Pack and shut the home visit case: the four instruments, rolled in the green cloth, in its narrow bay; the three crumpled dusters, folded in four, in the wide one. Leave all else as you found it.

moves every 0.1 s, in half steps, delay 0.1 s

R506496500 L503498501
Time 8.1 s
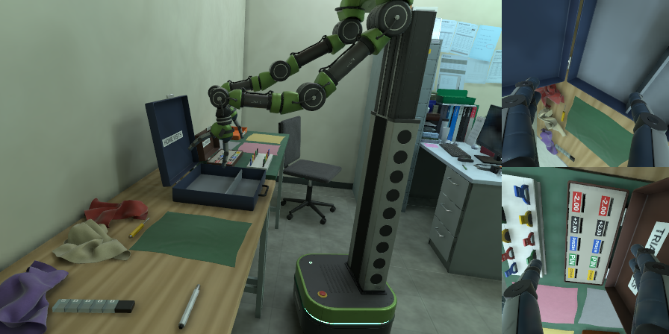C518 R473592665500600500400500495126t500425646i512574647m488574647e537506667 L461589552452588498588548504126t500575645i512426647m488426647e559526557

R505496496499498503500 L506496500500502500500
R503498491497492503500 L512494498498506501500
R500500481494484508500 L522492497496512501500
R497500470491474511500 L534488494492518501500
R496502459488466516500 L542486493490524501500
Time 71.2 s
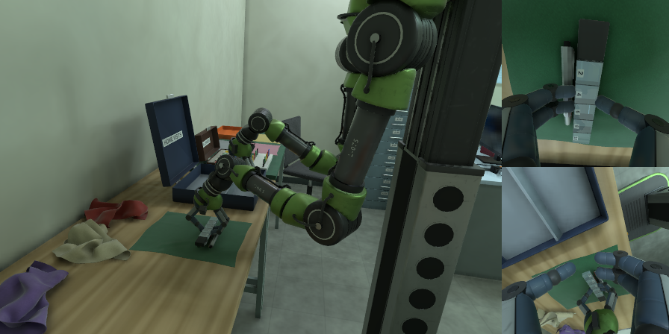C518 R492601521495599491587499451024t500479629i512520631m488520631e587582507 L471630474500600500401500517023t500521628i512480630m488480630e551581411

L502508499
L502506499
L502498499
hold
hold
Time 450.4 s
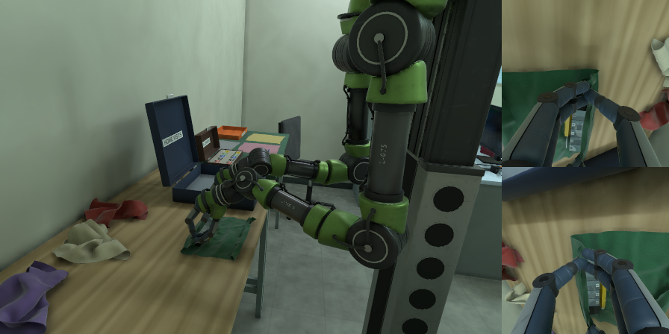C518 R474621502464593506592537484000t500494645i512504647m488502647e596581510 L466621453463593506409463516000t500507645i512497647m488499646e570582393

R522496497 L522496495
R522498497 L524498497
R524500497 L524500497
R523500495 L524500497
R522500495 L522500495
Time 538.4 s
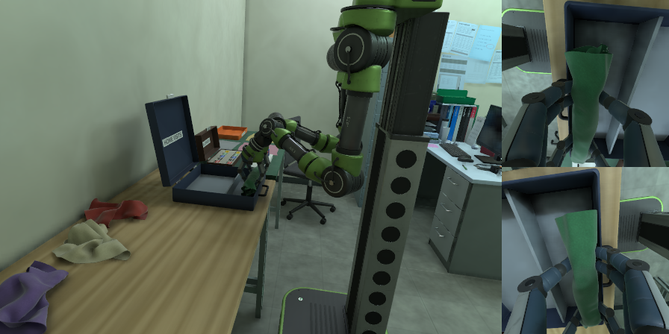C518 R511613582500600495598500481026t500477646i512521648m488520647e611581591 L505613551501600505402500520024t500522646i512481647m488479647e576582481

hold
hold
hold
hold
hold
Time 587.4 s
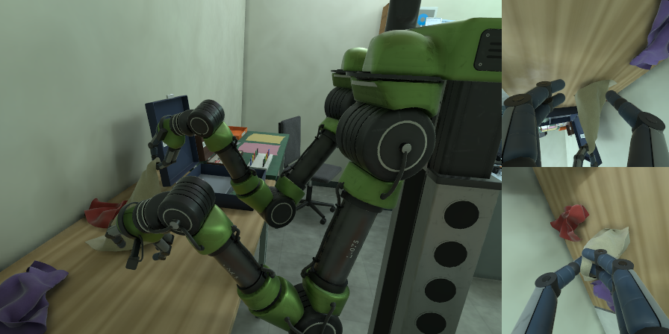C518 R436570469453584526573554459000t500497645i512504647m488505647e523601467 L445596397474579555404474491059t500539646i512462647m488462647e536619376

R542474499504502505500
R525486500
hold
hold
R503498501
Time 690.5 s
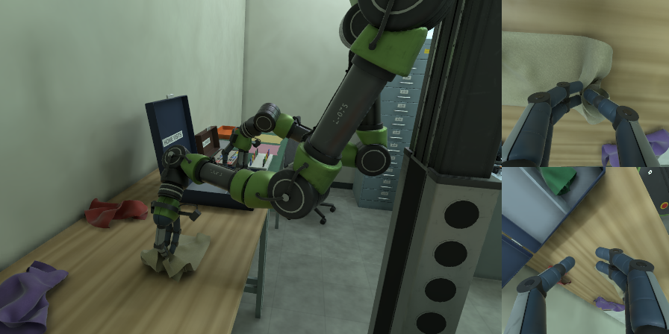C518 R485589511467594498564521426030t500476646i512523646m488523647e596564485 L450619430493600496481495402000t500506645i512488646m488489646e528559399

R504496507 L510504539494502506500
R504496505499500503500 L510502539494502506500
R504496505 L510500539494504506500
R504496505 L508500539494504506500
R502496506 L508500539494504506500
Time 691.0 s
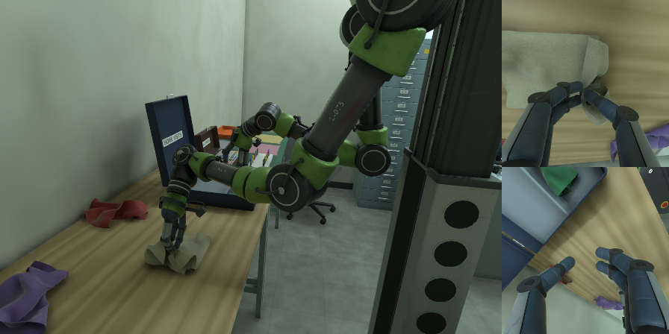C518 R485588512466594497564521426030t500476646i512523646m488523647e596564484 L451620438488599491479489403000t500506645i512488646m488489646e527558405

R502496506 L508502539494502506500
R502496506498500501500 L508502539492502507500
R504498505 L510504539492502507500
R504496505499500503500 L510502539492502507500
R504496505 L510504539492502507500
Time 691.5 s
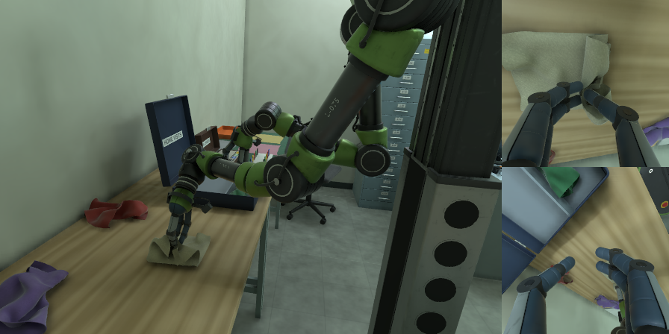C518 R485588514466594496564520425030t500476646i512523646m488523647e596564484 L452620446484598487478483404000t500506645i512488646m488489646e526556409

R504496505 L508504537491502505500
R504496505 L508504537491502505500
R504496505 L506504534491502505500
R502496506498498501500 L508506531493502504500
L508506527494502502500
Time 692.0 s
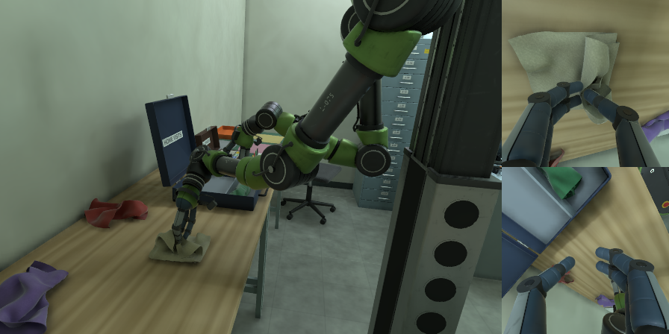C518 R486587515465594497563521425030t500476646i512523646m488523647e596564483 L454621453480596481478476405000t500506645i512488646m488490646e524552417

R503496503 L507506523494502502500
R503496503501500502500 L507508521494500502500
R504496505 L504508520
R504496505499500503500 L504508520496500501500
R504496505 L504506520496500501500
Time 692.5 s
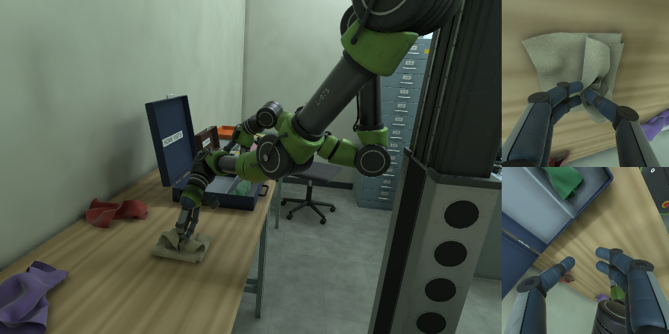C518 R486587516464593496564521426030t500476646i512523646m488523647e596564483 L455623458479595477478472407000t500506645i512488646m488490646e522548423

L505506517496500501500
R503498503 L505506515496500501500
R503498501 L504504511
L502502508498500501500
L503500503
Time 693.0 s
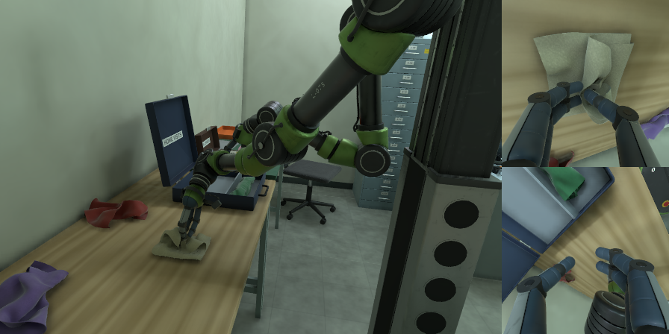C518 R486586518464593495564521426030t500476646i512523646m488523647e596564482 L455625462478594474478470407000t500506645i512489646m488490646e519543429

hold
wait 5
L501498496
R501498496
hold
hold
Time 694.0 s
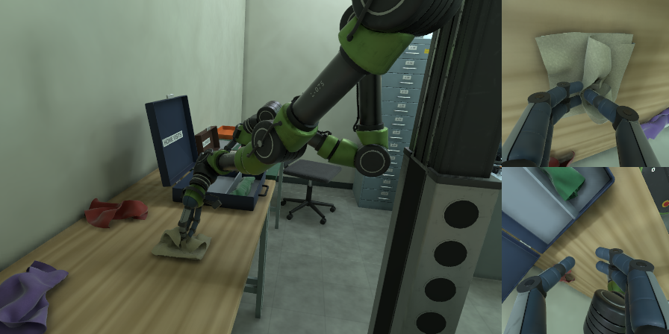C518 R486586518464593495564521426030t500476646i512523646m488523647e596564482 L455625462478594474478469407000t500506645i512489646m488490646e519542430

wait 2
L502498499502500499500t500475484i500521490m500520490
L503498501505500496500t500488492i500511495m500510495
L503498501509500495500t500505499i500500499m500499499
L503498501511500494500t500511501i500495501m500494501
Lt500512501i500494501m500493501
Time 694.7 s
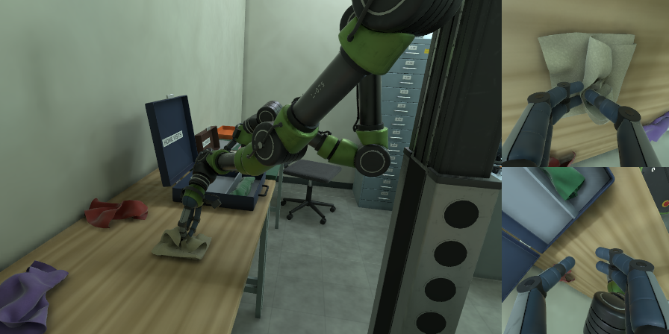C518 R486586517464593495564521426030t500476646i512523646m488523647e596564482 L456625462480595477477473407002t500508644i512489645m488489645e519543429

L502498499506500498500t500510502
Lt500504501m500498501
Lt500500501i500499500
Lt500499500i500501500
Lt500495498i500504499m500503499
Lt500492497i500507498m500506498
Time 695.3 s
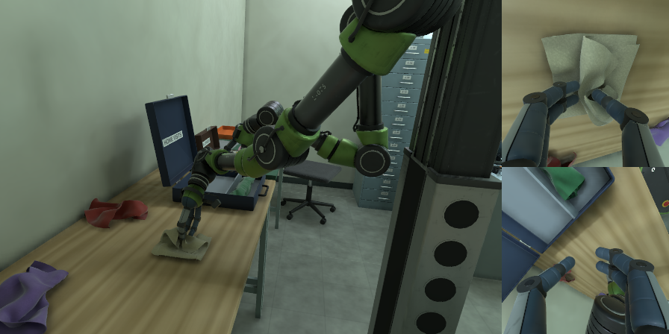C518 R486586517464593495564521426030t500476646i512523646m488523647e596564482 L456625463481596480477476406017t500518646i512483647m488484647e520544427

L502498499502500499500t500494498i500505499m500505498
L501498502506498498500t500501500i500499500m500499500
L502498506511498496500t500508502i500492501m500493501
L502498512518498492500t500510502i500491501m500491501
L504498513522500491500i500493501
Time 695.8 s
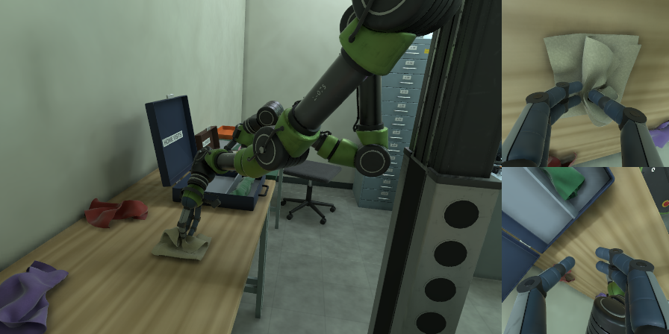C518 R486586517464593495564521426030t500476646i512523646m488523647e596564482 L456625464483597483477479405015t500516645i512484646m488484646e520545426

L503498516524500490500
L505500515526500490500
L503500516526500490500
L505502515526500490500
L505502515525500488500
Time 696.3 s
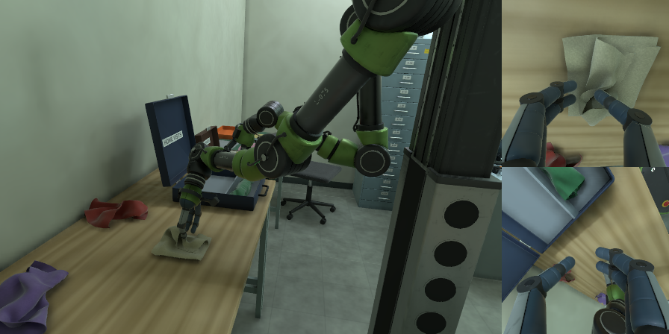C518 R486586517464593495564521426030t500476646i512523646m488523647e596564482 L456625467489599498477496403025t500522646i512480647m488479646e521548422

L505502515524500488500
L502502512520500491500
L502502508515500493500
hold
hold
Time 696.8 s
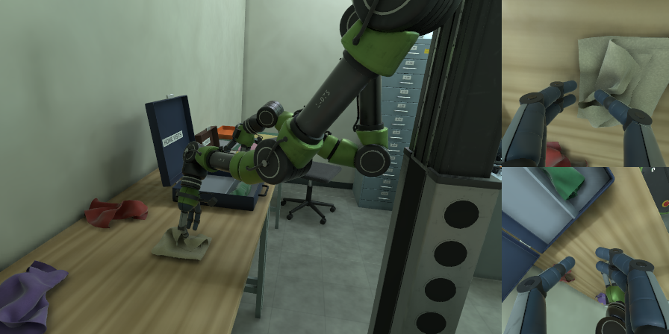C518 R486586517464593495564521426030t500476646i512523646m488523647e596564482 L457626471496599513477512403025t500522646i512480647m488479646e521550419

L502498499
hold
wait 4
L502494499502500499500
L503490501504500499500
L504484505507502496500
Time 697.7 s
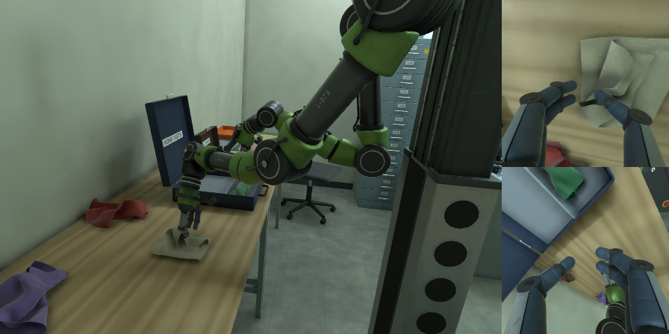C518 R486586517464593495564521426030t500476646i512523646m488523647e596564482 L457626471497599515477514404025t500522646i512480647m488479646e521550418

L506478506509502495500
L506476505511502494500
L508476498511500494500
L509480482511500494500
L512482465511500496500
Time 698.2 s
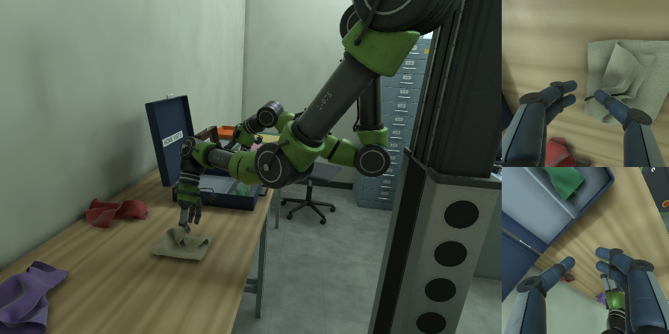C518 R486586517464593495564521426030t500476646i512523646m488523647e596564482 L458621472501598522477521405025t500522646i512480647m488479646e522552415

L514486451511500496500
L515486443511500496500
L515488443511500496500
L515492443511500496500
L513498448510500499500
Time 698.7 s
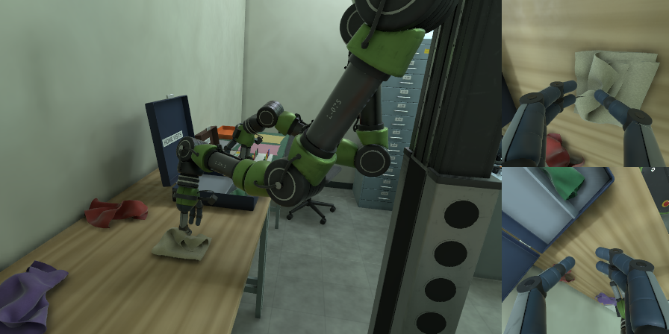C518 R486586517464593495564521426030t500476646i512523646m488523647e596564482 L460619463503596529478529407025t500522646i512480647m488479646e527557407

L513506454510500499500
L510512459510500499500
L509516462510500497500
L509516468508500498500
L509518474506500498500
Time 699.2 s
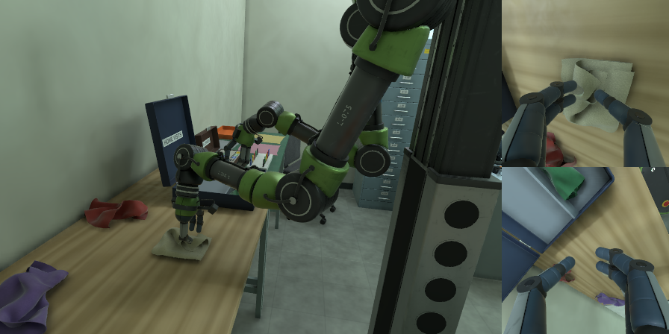C518 R486586517464593495564521426030t500476646i512523646m488523647e596564482 L462621454505593536478536409025t500522646i512480647m488479646e532561399

L505518484
L504520492
L501518497
L503518501
L503516501
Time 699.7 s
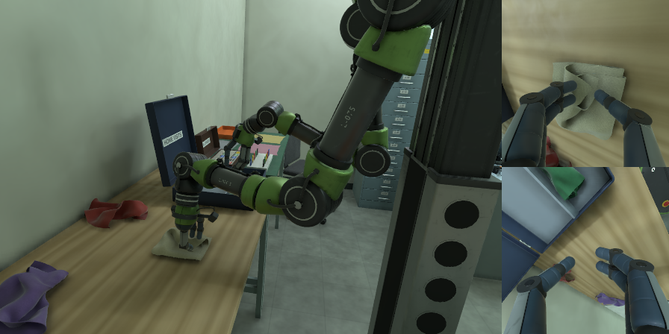C518 R486586517464593495564521426030t500476646i512523646m488523647e596564482 L463625452505593537478538410025t500522646i512480647m488479646e534562396

L503512501
hold
hold
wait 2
L501498504t500508500i500491500m500492500
L503498510t500512500i500487500m500488500
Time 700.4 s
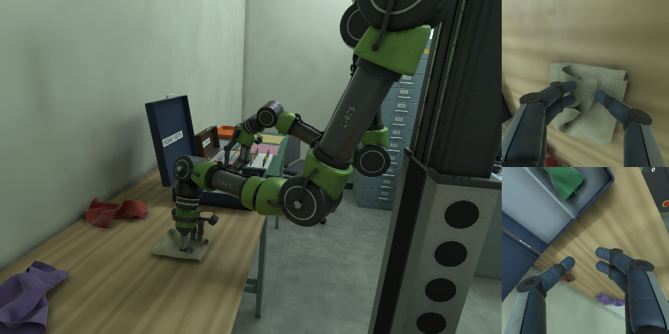C518 R486586517464593495564521426030t500476646i512523646m488523647e596564482 L463627452505593537478537410025t500522646i512480647m488479646e534562397

L505496517
L507494523t500507500
L508494525t500505500
L507496521
hold
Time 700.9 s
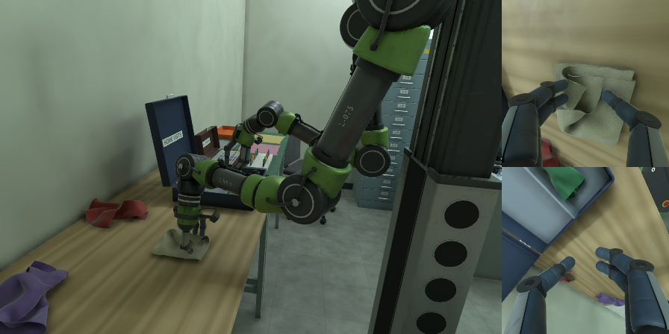C518 R486586517464593495564521426030t500476646i512523646m488523647e596564482 L464626456505593537478537410049t500534646i512467647m488468646e533561398

hold
L503498501t500499500
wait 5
L500500500
hold
hold
L502498499
hold
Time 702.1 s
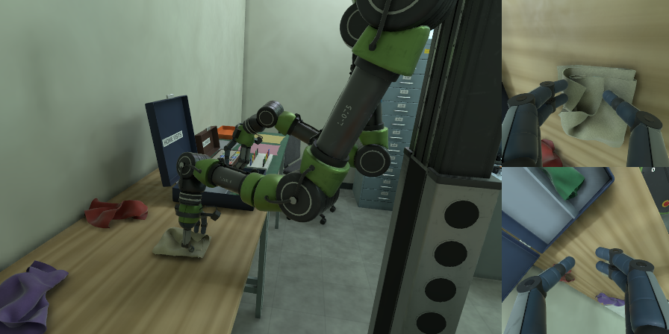C518 R486586517464593495564521426030t500476646i512523646m488523647e596564482 L464626458505593537478537410050t500535646i512467647m488467646e533561399

hold
L503498503
L503498510
L504498518
L505498523
L507498527
L507498527
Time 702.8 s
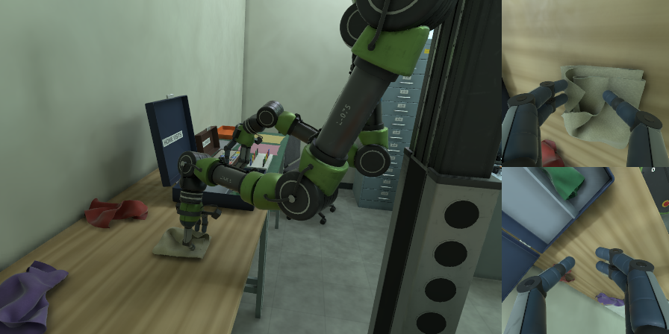C518 R486586517464593495564521426030t500476646i512523646m488523647e596564482 L465626461505593537478537410050t500535646i512467647m488467646e532560401

L507498529
L507496529
L507496529498500501500
L507498527
L507498529
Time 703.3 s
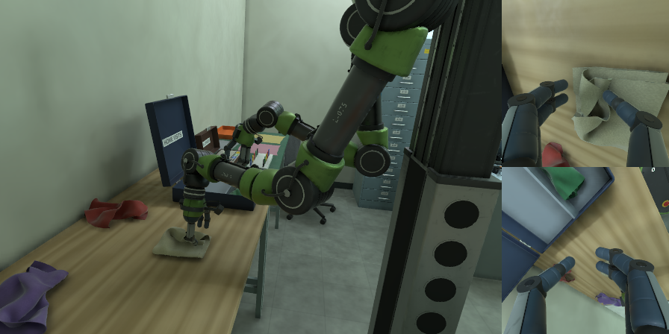C518 R486586517464593495564521426030t500476646i512523646m488523647e596564482 L466625466505593537478537410050t500535646i512467647m488467646e531559404

L507496529498500501500
L507496529496500501500
L507496529
L507498529496500501500
L505496530496500501500
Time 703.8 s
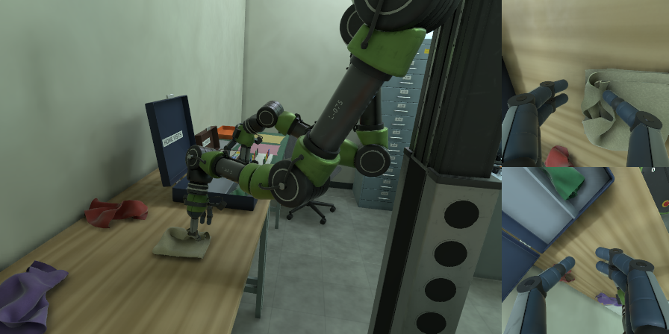C518 R486586517464593495564521426030t500476646i512523646m488523647e596564482 L467625472505594535478535409050t500534646i512467647m488467646e529557408

L507496529496500501500
L507496527496502501500
L505496523496502501500
L504496518496500501500
L504496511
